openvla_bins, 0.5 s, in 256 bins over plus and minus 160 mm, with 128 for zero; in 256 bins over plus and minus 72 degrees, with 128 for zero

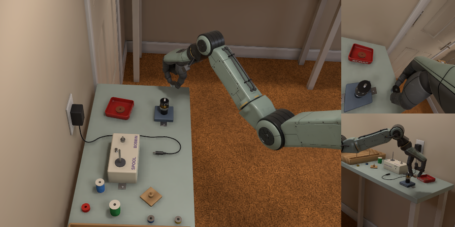R 12 -118 1454, -6 70 72, -72 -53 46, 9, tips 20 35 149, 21 75 150, 8 53 82, -14 49 72. Camera 1051, 5 -70 -71

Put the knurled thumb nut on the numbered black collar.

114 143 92 130 90 89 0 128 128 128 128 128 128 128 129 125 128 129 125
